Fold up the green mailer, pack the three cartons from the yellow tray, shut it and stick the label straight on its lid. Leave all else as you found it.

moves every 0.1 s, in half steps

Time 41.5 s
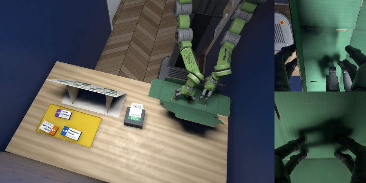C564 R587770370497599489597500474064t518460642i518539642m482540642r482460642e580705453 L618758379492600496476494403105t519563647i518442648m482442648r482563646e657708449

L506562526525502493500i500499499m500499500
L504556516516502496500i500496499m500498500
Rt499502500i500507502 L503544511508500498500i500496499m500497499
L501536505503500499500i500496499m500497499
R499530506 L501536503i500499500
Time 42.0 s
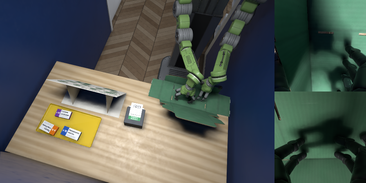C564 R587770370497599488597500474064t518460642i518539642m482540642r482460642e580705453 L619768384495600508475506403110t519563647i518437646m482439647r482563646e656709447

R498510508500496500500t500502501 L501534503m500499500
R492488509501488498500t500501501i500507503 Li500502501
R468468516503464495500
R443452522503440490500t501499500i500499500 Li500503501
R426450531505430487500t501498499i500495498 Lt500503501i500504502
